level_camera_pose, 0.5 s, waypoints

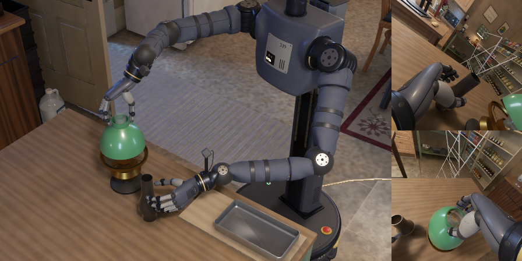R -243 1011 1338, 7 95 -31, -97 0 -25, 52, tips 15 12 124, 21 80 125, 4 80 125, -12 73 122, -28 75 109. L -131 1164 1170, -94 23 27, 27 0 96, 56, tips 15 -11 124, 21 -82 125, 4 -82 125, -12 -83 122, -28 -85 109. Camera 1288, 0 62 79, 100 0 0
R439753584507595469403500475052t500500500i500500500m500500500r500500500l500500500 L467791542406523527527500596056t500500500i500500500m500500500r500500500l500500500

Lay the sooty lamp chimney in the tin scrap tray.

R439760584507595469403499475037t502529494i499482497m500488497 L462792544406523526527500596057t499500500l500500499
